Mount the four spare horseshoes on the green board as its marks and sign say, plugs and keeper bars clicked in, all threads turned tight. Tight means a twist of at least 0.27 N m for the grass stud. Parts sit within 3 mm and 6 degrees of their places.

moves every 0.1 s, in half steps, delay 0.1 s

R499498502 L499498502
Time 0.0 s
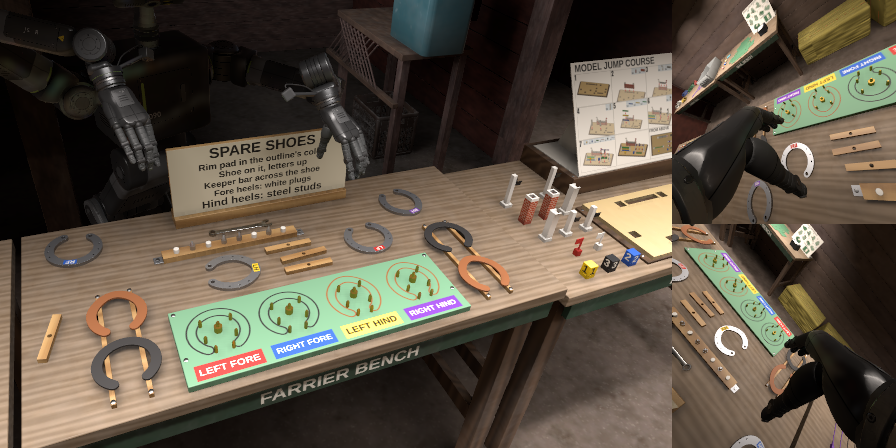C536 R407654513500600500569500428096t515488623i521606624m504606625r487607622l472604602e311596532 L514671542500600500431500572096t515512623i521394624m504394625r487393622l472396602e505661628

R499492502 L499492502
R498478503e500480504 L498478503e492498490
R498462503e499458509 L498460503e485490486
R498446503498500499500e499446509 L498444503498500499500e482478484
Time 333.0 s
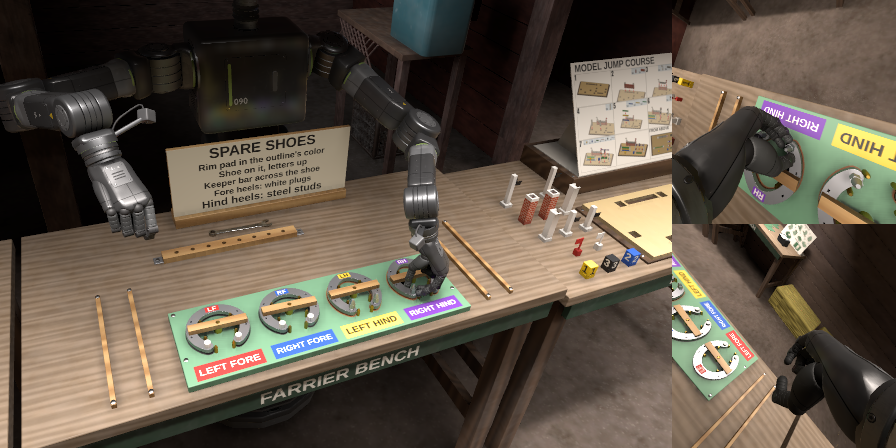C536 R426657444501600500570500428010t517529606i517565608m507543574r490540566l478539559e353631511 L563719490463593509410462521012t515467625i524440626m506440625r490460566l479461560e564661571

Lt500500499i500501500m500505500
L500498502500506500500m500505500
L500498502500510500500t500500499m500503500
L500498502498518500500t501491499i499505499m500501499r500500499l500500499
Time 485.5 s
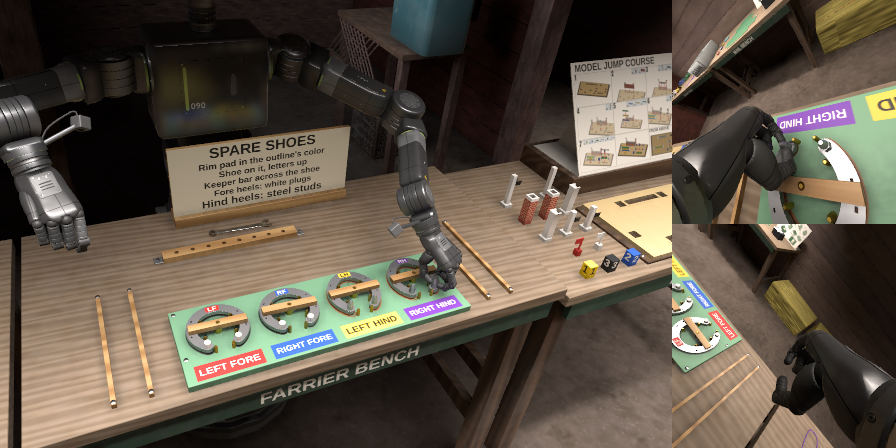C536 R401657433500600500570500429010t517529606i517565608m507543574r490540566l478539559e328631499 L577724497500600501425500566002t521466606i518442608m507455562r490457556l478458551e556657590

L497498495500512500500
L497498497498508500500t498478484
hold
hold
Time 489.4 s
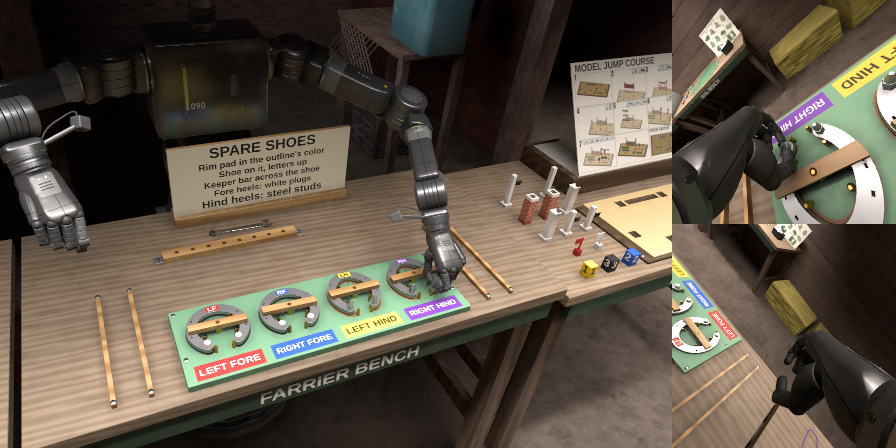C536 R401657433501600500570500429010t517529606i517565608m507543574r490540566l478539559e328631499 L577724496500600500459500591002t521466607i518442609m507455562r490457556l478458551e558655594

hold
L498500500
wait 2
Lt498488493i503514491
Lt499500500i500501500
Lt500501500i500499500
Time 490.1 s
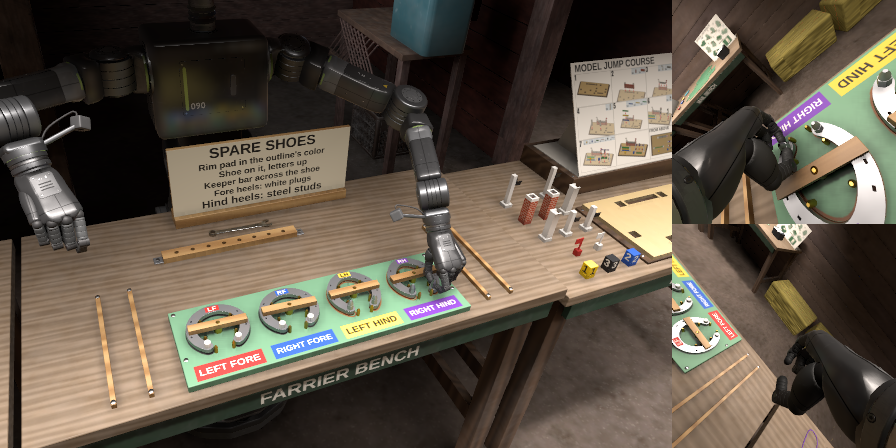C536 R401657433501600500570500429010t517529606i517565608m507543574r490540566l478539559e328631499 L577724496500600500462500593003t521466607i518442609m507455562r490457556l478458551e558655593

Lt500502500i500498500
Lt501502500i500497500
Lt501503500i500497500
Lt499506501i499495500m500501504r500502504l501502502
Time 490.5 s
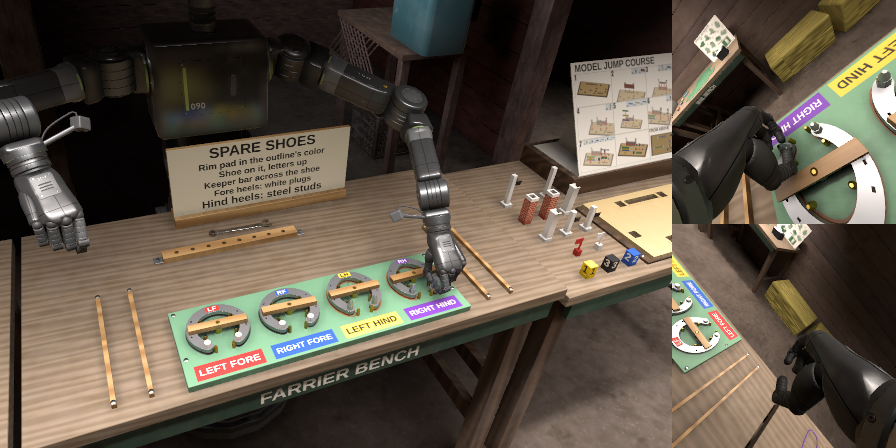C536 R401657433500600500570500428010t517529606i517565608m507543574r490540566l478539559e328631500 L577724495500600500463500593005t521467607i518439609m507455562r490457556l478458551e558655593

Lt497506500i499497499m500502507l501502503
Lt496506500m500502508r500502507l500502505
Lt496505500m500500506r500500504l500501504
L500500508t496505500m499499505r500500504
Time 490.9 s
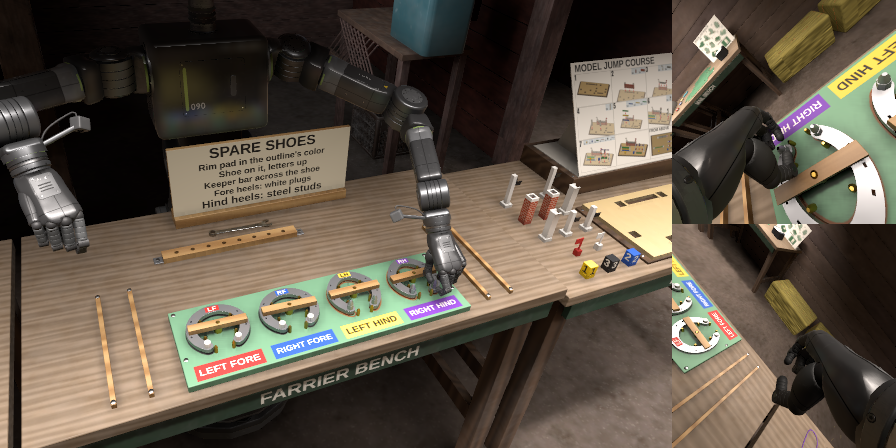C536 R401657433501600500570500428010t517529606i517565608m507543574r490540566l478539559e328631500 L576724494500600500463500593008t519470607i518436608m507457570r490459562l478461556e558655593

L502498511t496505499l501500502
Lr500500502
L502500509t497505500m500500501r500500502l500500502
Lt497505500
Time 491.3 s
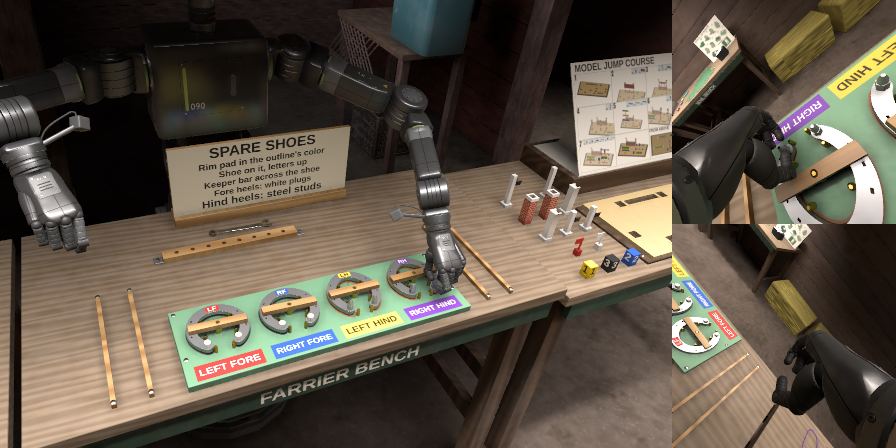C536 R401657433501600500570500428010t517529606i517565608m507543574r490540566l478539559e328631500 L576723495500600500463500593009t517470605i518435608m506456574r490459565l479461558e558655593

Lt498504500r500501501l500500501
L501502504500500500500
Lt500501501
Lt501501501
Lt501500500
L501496504
L501488504t502499500
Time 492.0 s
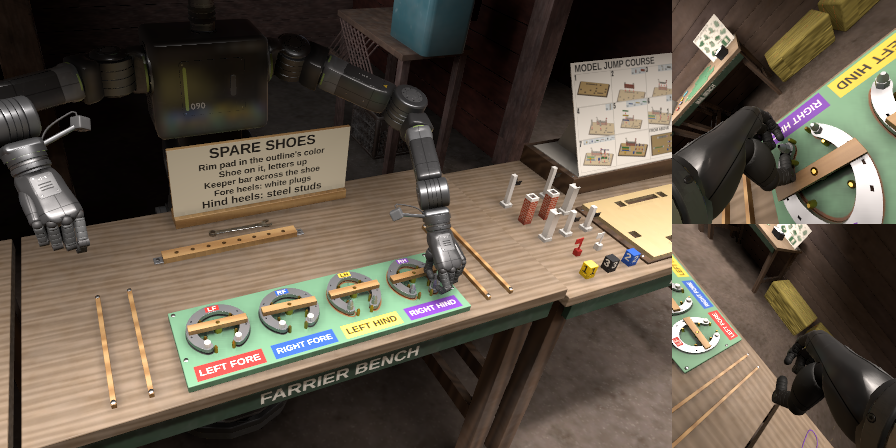C536 R401657433501600500570500429010t517529606i517565608m507543574r490540566l478539559e328631500 L576723495500600501463500593012t516473605i518435608m506457574r490460566l478461559e558655593

L500476502
L500468500t501498501
L500468502
L500470502
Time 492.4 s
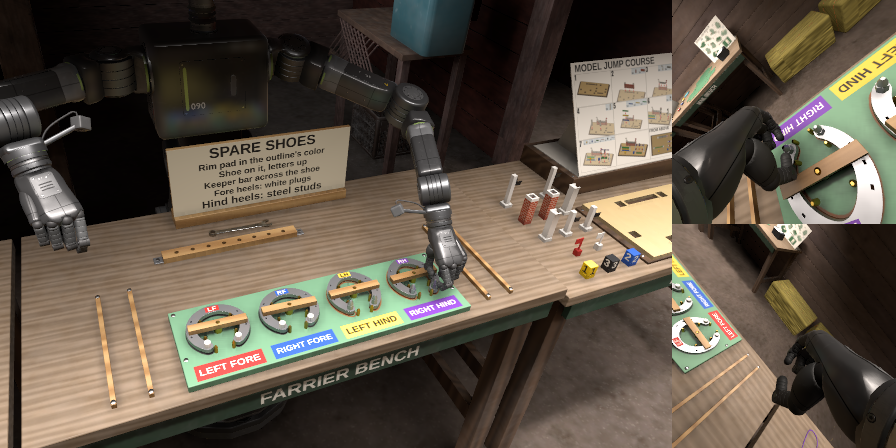C536 R401657433500600500570500429010t517529606i517565608m507543574r490540566l478539559e328631500 L576720495500600500463500593011t517472605i518435608m506457574r490460566l478461559e558653594

L490464498500494500500t500499501e504482499
L479456491500488500500
L457460484500478500500
L434468474500468500500
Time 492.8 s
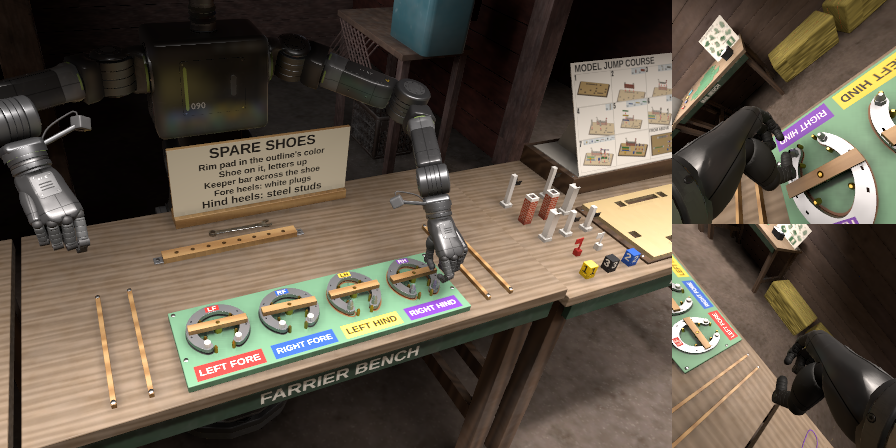C536 R401657433500600500570500429010t517529606i517565608m507543574r490540566l478539559e328630500 L575713495500600500459500591009t517471607i518435608m506457574r490460566l478461559e559650594

L412478465500454500500
L401484458500442500500
L401492458500434500500e463516405
L406496462500430500500
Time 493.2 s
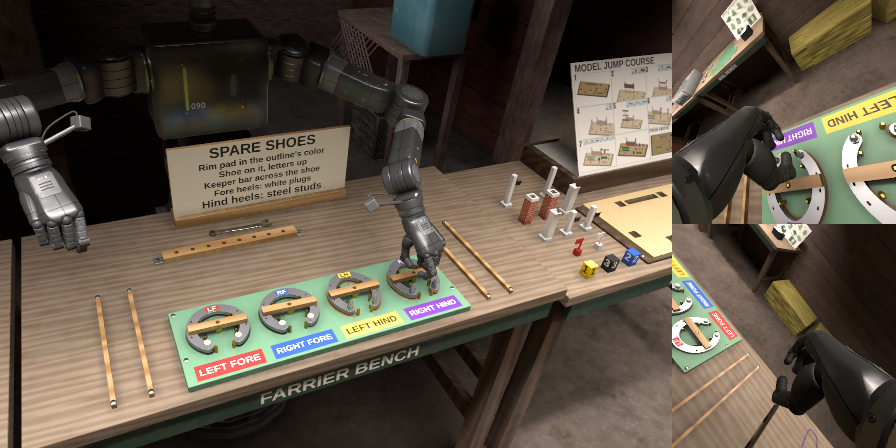C536 R401657433500600500570500428010t517529606i517565608m507543574r490540566l478539559e328631500 L559708488500600500435500576009t517470607i518435608m506457574r490460566l478461559e556652585

L408502462500430498500
L400508460500432498500
L404518463500442500500
L415526468500454500500
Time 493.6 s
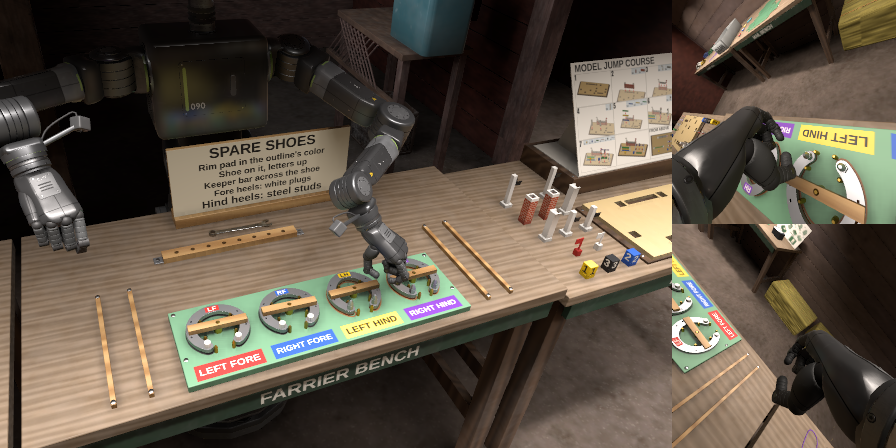C536 R401657433500600500570500429010t517529606i517565608m507543574r490540566l478539559e328631500 L540709480500600500407500537009t517470607i517435608m506457574r490460566l478461559e544656564

L441534478500466500500
L466536488500478500500
L486526497500488500500e475506482
hold
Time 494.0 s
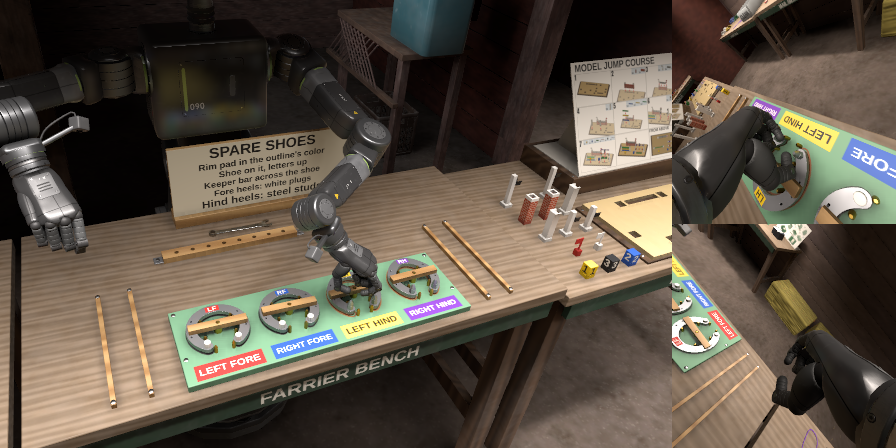C536 R401657433501600500570500428010t517529606i517565608m507543574r490540566l478539559e328631500 L527715474501600500401500512009t517470607i517435608m506457574r490460566l478461559e531661551

hold
hold
L501498502
hold
hold
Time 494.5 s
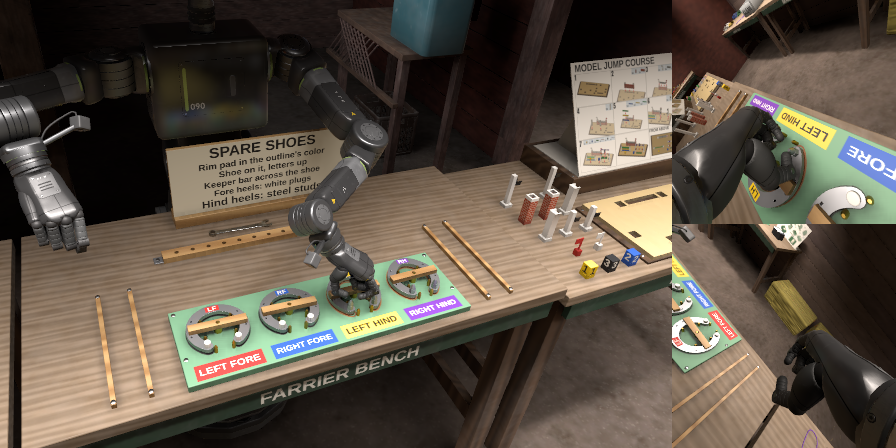C536 R401657433501600500570500429010t517529606i517565608m507543574r490540566l478539559e328631500 L526717474500600500401500510009t517470607i518435608m506457574r490460566l478461559e530661550

L503498503
hold
hold
hold
L499502504500486500500
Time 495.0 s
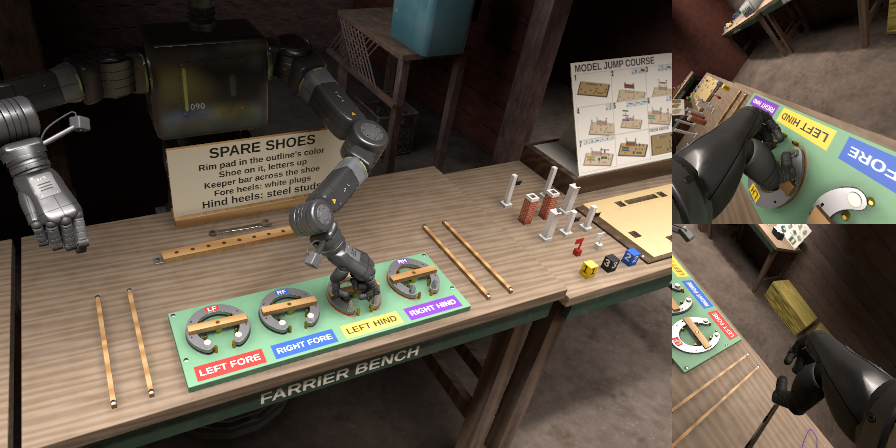C536 R401657433501600500570500429010t517529606i517565608m507543574r490540566l478539559e328631500 L526717474500600500401500510009t517470607i518435608m506457574r490460566l478461559e530661551

L499504504500472500500
L497508505498456500500
L497508505498450500500
L497508505500452500500
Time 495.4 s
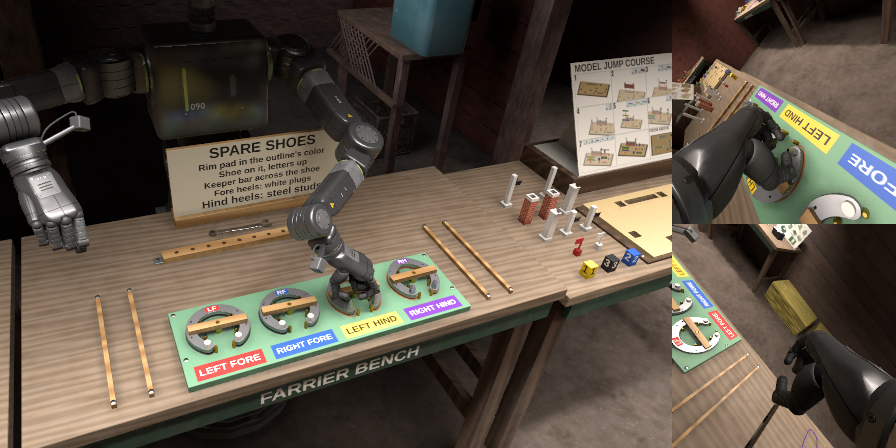C536 R401657433501600500570500429010t517529606i517565608m507543574r490540566l478539559e328631500 L526718474500600500400500493009t517470607i518435608m506457574r490460566l478461559e526662548

L499506504500462500500
L501514504500478500500
L501520504
L501522504
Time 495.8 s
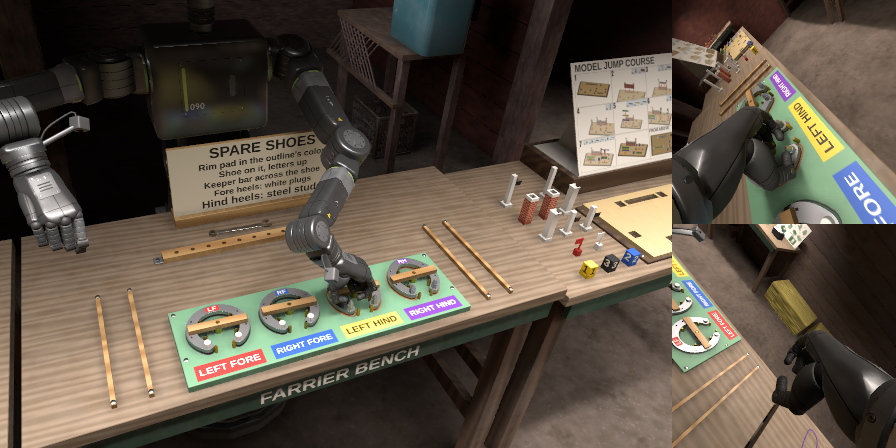C536 R401657433501600500570500428010t517529606i517565608m507543574r490540566l478539559e328631500 L526720475500600500406500467009t517470607i518435608m506457574r490460566l478461559e518663543

L501516502
hold
hold
hold
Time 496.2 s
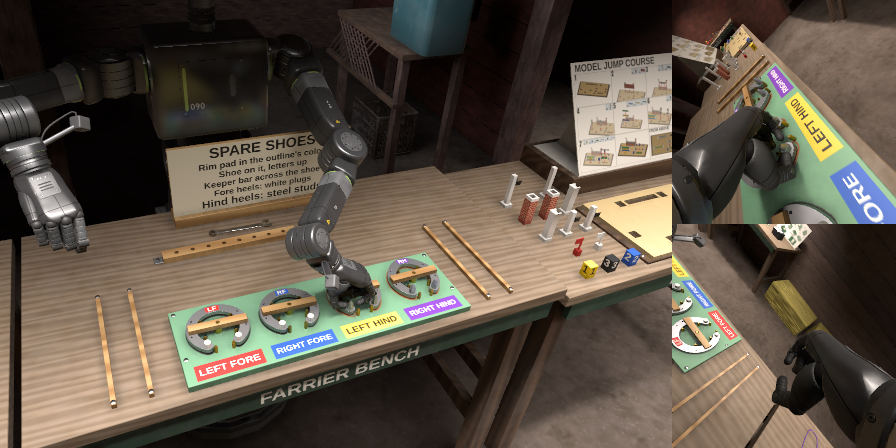C536 R401657433501600500570500429010t517529606i517565608m507543574r490540566l478539559e328631500 L526724475500600500406500467009t517470607i518435608m506457574r490460566l478461559e517665543

hold
L501498502
Lt500495500i501505500
L500498502
L500498502498498501500t500497500i500505500
Lt500503499i500505500
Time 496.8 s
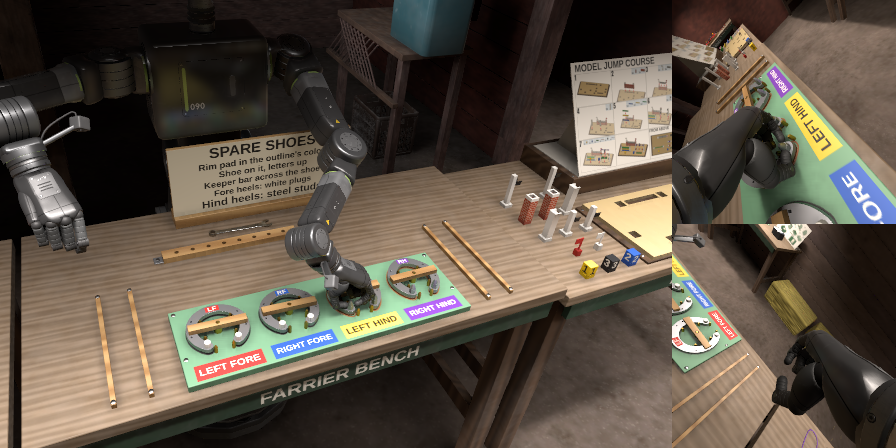C536 R401657433501600500570500429010t517529606i517565608m507543574r490540566l478539559e328631500 L525724475500600500406500467004t517467607i518440608m506457574r490460566l478461559e517665543

Li500503500
Lt501492495i502508495m500500499r500500499l500500499
Lt502483492i503514490m500500497r500500497l501500497
Lt502482492i503515490
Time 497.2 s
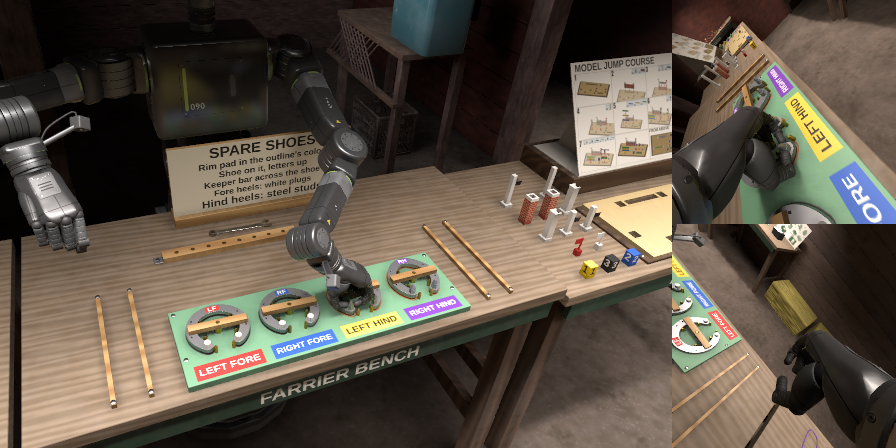C536 R401657433501600500570500429010t517529606i517565608m507543574r490540566l478539559e328631500 L526724475500600499406500466003t517468605i519443608m506457573r490460565l478461559e517665543

L500498502500504500500t501486493i502514491m500500497r500500497l501499497
L501498502500508500500t502484492i503516490m500500497r500500497l501499497
L501498502500512500500t502483490i503518488m500500497r500500497
L501500502500512500500t502482489i504519486m500500497r500500497l500500498
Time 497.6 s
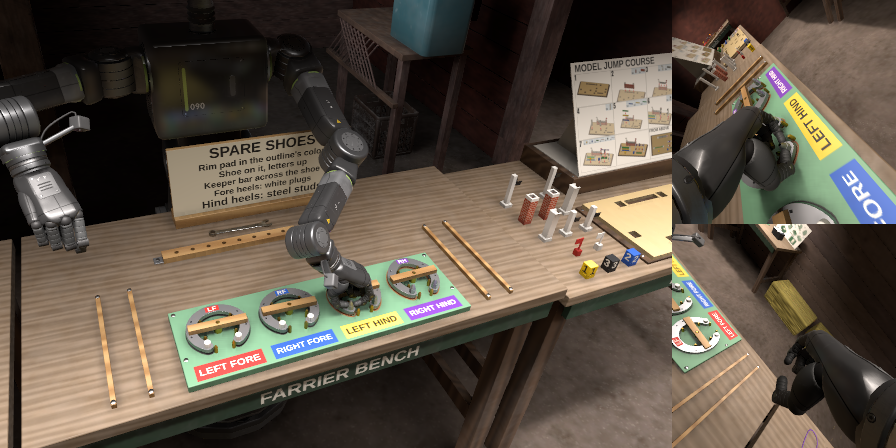C536 R401657433501600500570500429010t517529606i517565608m507543574r490540566l478539559e328631500 L526724475500600499405500470002t518466606i518442608m506456569r490460561l479460555e517665544

L501500504500512500500t503479487i505521484m500500497r500500497l500500498
L501500502500512500500t503477485i506523482m500500497
L501500502500512500500t503476484i506524481m500500497r500499498l500499498
L501500502500512500500
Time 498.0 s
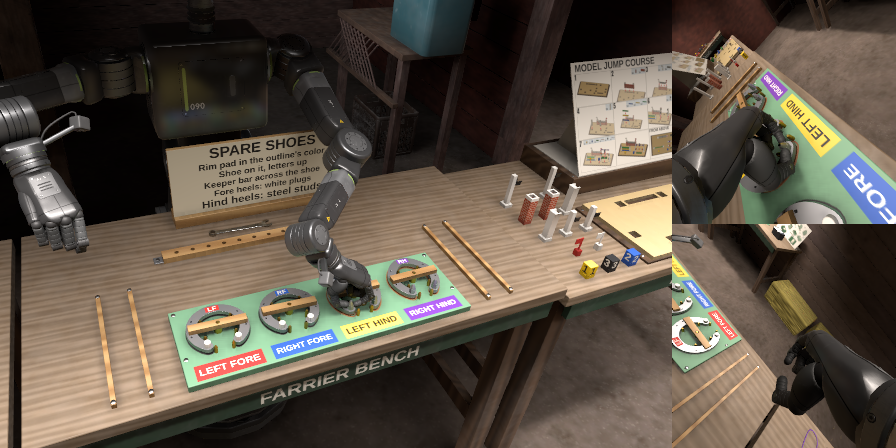C536 R401657433501600500570500429010t517529606i517565608m507543574r490540566l478539559e328631500 L526724475500600500402500478001t519466606i518442608m506456565r490460558l479460552e520665545

L501500502500512500500t502477484m500499498e511494505
L501500502500512500500r499499499l500499499
L501500502500512500500
L501500502500512502500
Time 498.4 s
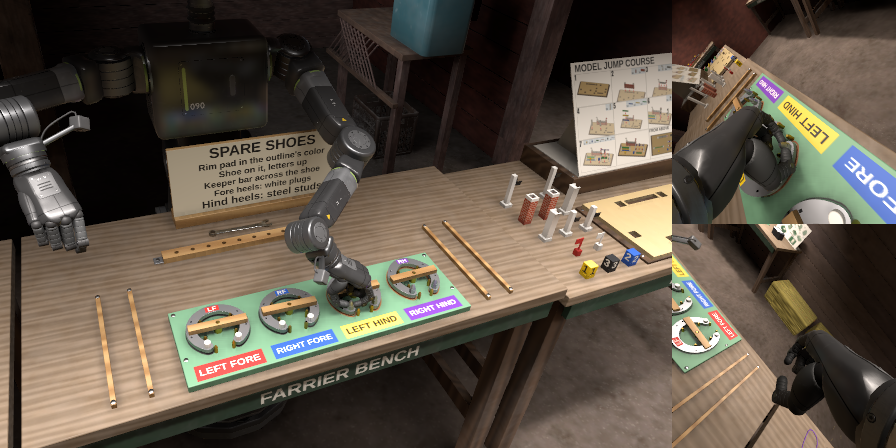C536 R401657433501600500570500429010t517529606i517565608m507543574r490540566l478539559e328631500 L526724475501600500401501487001t520465606i518442608m506455563r490459557l478459551e522665547

L502500500500514502500r500498499
L502500500500514500500
L502500500500512500500
L502500500500512500500
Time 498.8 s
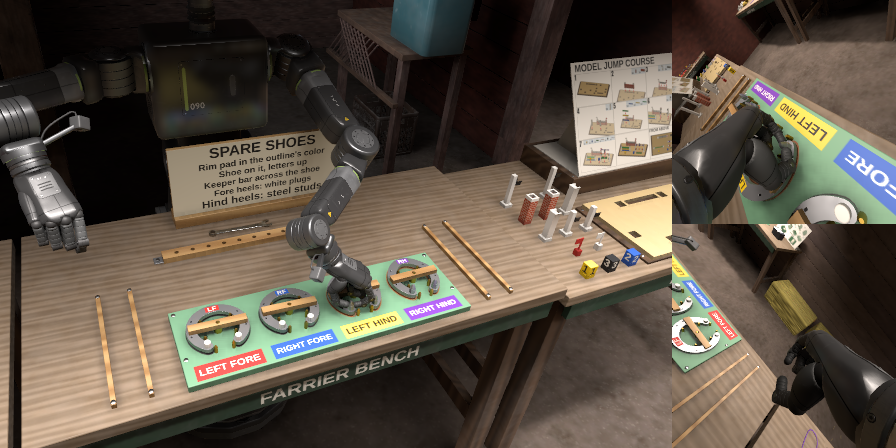C536 R401657433501600500570500429010t517529606i517565608m507543574r490540566l478539559e328631500 L526724475500600500400500496001t521465606i518442608m506455563r490457556l478458551e525665548

L502500500500512500500
L500500500500514500500
L500500500498514501500
L500500500500514502500
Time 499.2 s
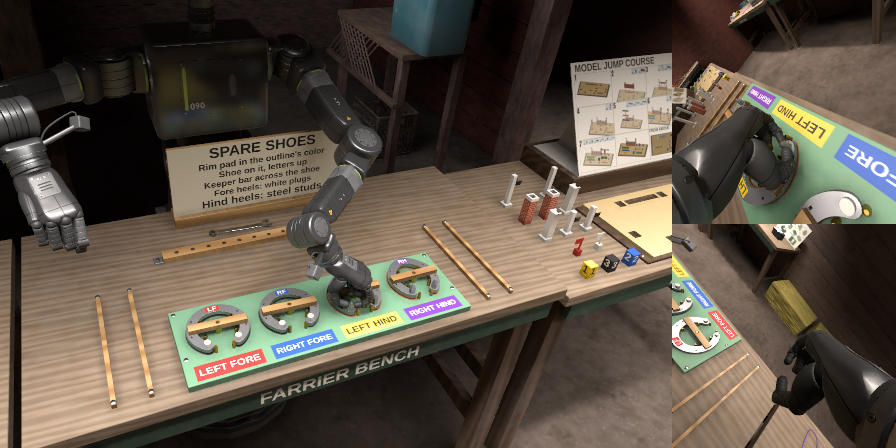C536 R401657433501600500570500429010t517529606i517565608m507543574r490540566l478539559e328631499 L526724475500600500400500504001t521465606i518442608m506455563r490457556l478458550e526665550

L500500500500514500500
L500500500500514500500
L500500500498514500500t498478484i506524480
L500500500500514500500
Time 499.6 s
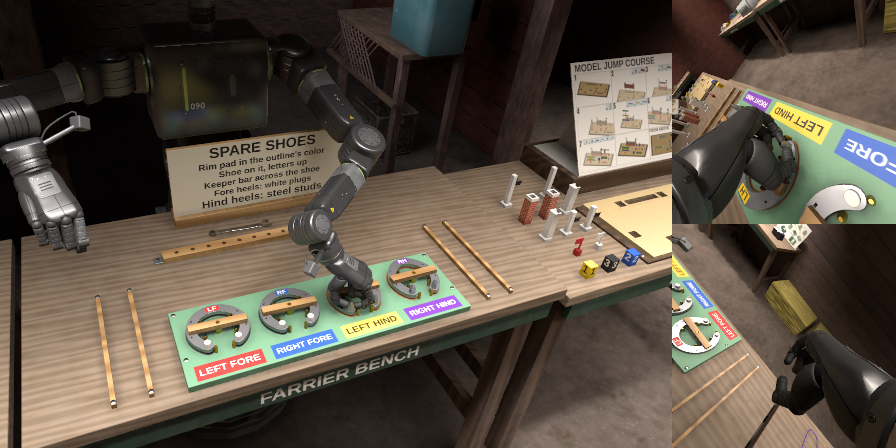C536 R401657433501600500570500429010t517529606i517565608m507543574r490540566l478539559e328631499 L526724475500600500401500513001t522465606i518442608m506455563r490457556l478458550e529665552

L500500500500514500500
L500498500500514500500
L500500500500512500500
hold
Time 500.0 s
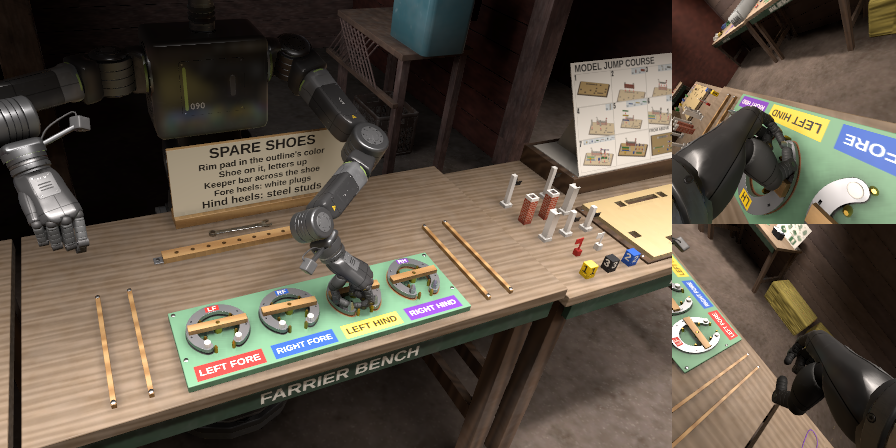C536 R401657433501600500570500429010t517529606i517565608m507543574r490540566l478539559e328631500 L526724475500600500402500521001t522465606i518442608m506455563r490457556l478458550e531665553

hold
L498500500500506500500
L498500500500510500500t497478484
L498500500500514502500
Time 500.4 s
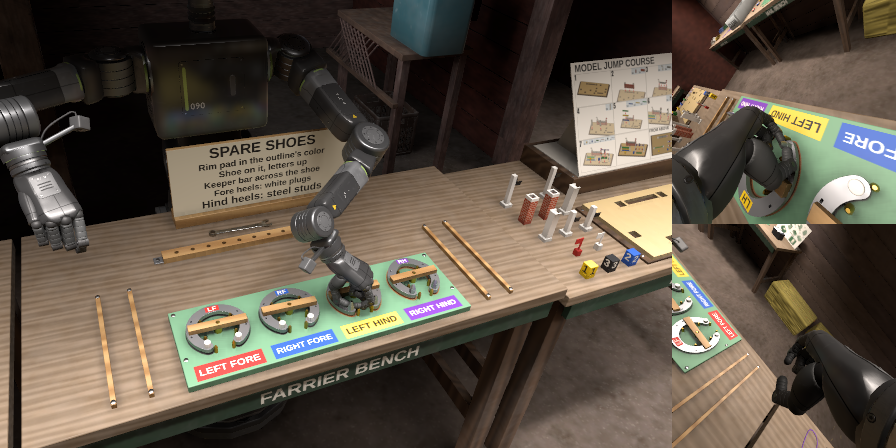C536 R401657433501600500570500429010t517529606i517565608m507543574r490540566l478539559e328631500 L526724475501600500403501524001t522465606i518442608m506455563r490457556l478458550e531665554

L498500500498514501500
hold
L498500500500506500500
hold
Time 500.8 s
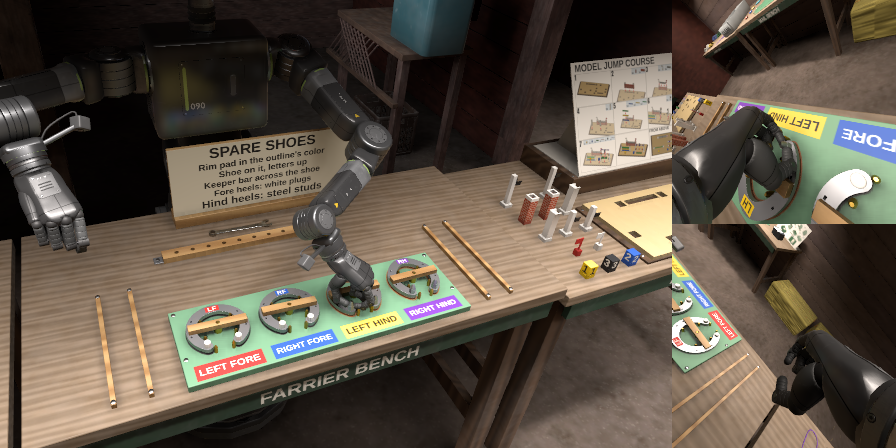C536 R401657433501600500570500429010t517529606i517565608m507543574r490540566l478539559e328631500 L526724475500600499405500530001t522465606i518442608m506455563r490457556l478458550e533665555

Lt496478484i506525479
hold
L498500500500504500500
L498500500500508500500
L498500500500512500500
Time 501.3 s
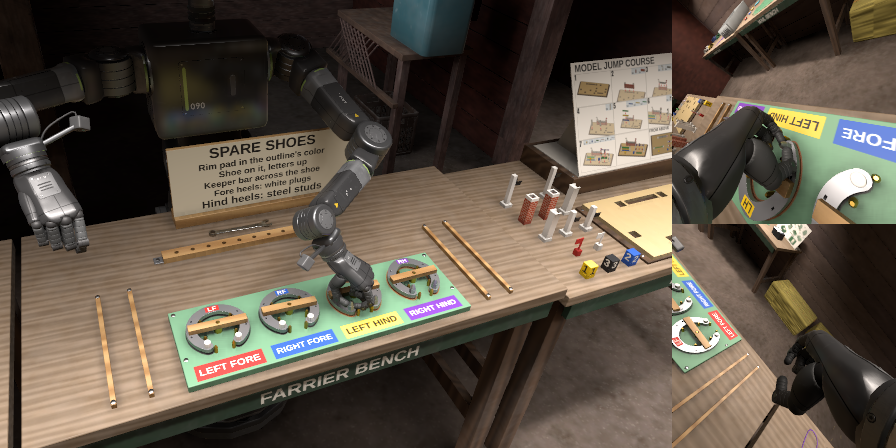C536 R401657433501600500570500429010t517529606i517565608m507543574r490540566l478539559e328631499 L526724475500600500405500531001t522465606i518442608m506455563r490457556l478458550e533664555

L498500500500514502500
L498500500498512501500
Lt495478484i506525478
hold
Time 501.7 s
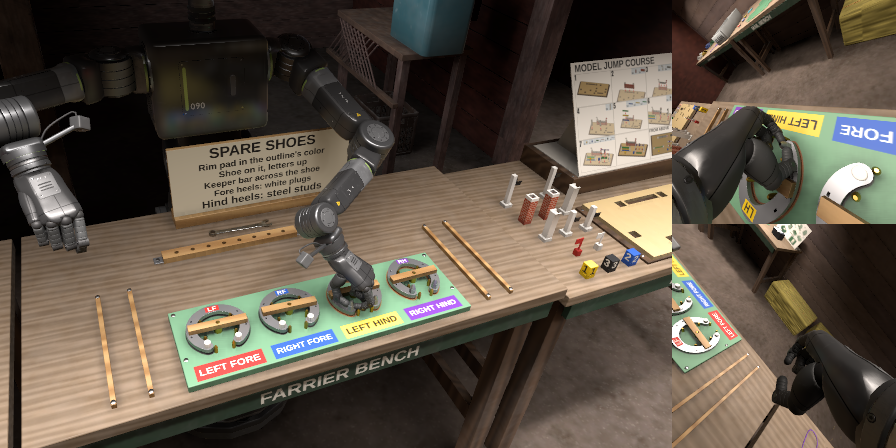C536 R401657433501600500570500429010t517529606i517565608m507543574r490540566l478539559e328631499 L526724474500600499407500537001t522465606i518442609m506455563r490457556l478458550e534664556

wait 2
Lt497488493i503515490
Lt501500500i500501500
Lt500501500i500499500
Lt500502500i499498500
Lt500503500i500498500
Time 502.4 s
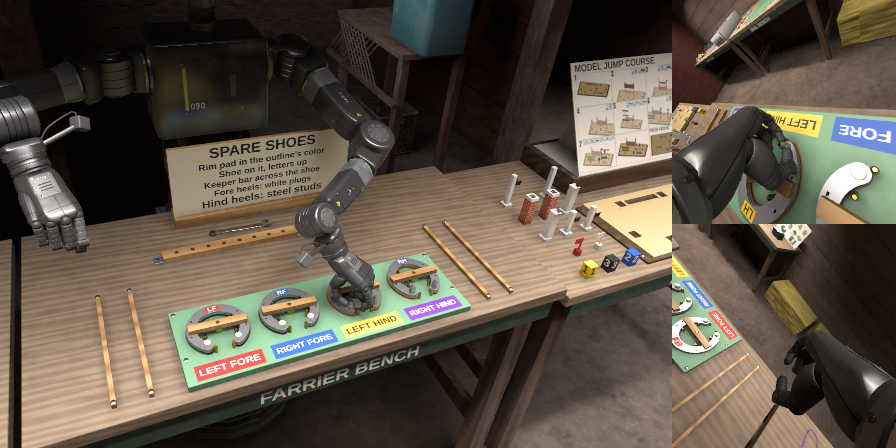C536 R401657433501600500570500428010t517529606i517565608m507543574r490540566l478539559e328631500 L526724474500600499407500538003t521466606i518441609m506455563r490457556l478458550e535664557

L500498502t500503500i499497500
Lt498503500i499495500m500501504r500502504l500501503
Li499495500m500500506
Lt497501500i499495500m500500506r500502507l501502506
